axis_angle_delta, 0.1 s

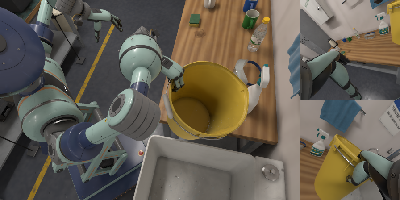R 496 -217 1151, 5 -17 -98, 41 -89 18, 0, tips 13 34 124, 21 47 124, 3 50 123, -13 52 122. L 390 154 1183, 0 0 -100, -100 0 0, 96, tips 15 12 123, 21 -106 124, 4 -106 125, -13 -107 122. Camera 246 -562 1787, 18 47 -87, 85 -51 -10

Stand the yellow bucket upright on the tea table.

right position: 0.7 2.5 -1.7; rotation: -0.54 -0.27 0.79 10.0; thumb: 0.4 3.0 -1.2; index: -0.3 -2.6 -1.7; middle: 0.1 -0.6 -0.4; ring: 0.1 -0.7 -0.3
left position: 0.0 0.0 0.0; rotation: -0.83 -0.51 -0.22 0.1
